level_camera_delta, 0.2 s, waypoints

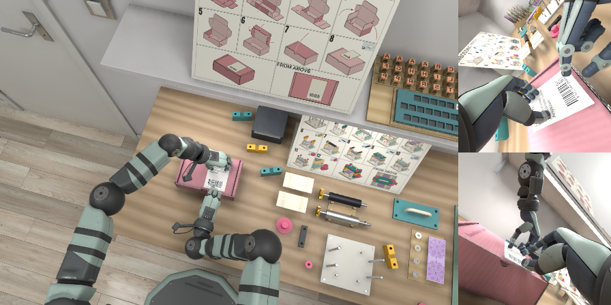R -76 1104 277, 12 63 76, 35 -75 56, 7, tips 13 24 105, 13 52 106, 5 36 59, -8 33 54. L -53 1122 362, 0 100 1, -100 0 -1, 37, tips 13 -15 105, 17 -65 105, 3 -64 105, -10 -64 102. Base. Camera 1980, -1 94 35, 100 1 0

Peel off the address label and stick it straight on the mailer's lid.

R499500495500500500499t500502500i500499499m500500502r500500501 L498514499499500503508t500500500i500493501m499492503r500500500 B500500500
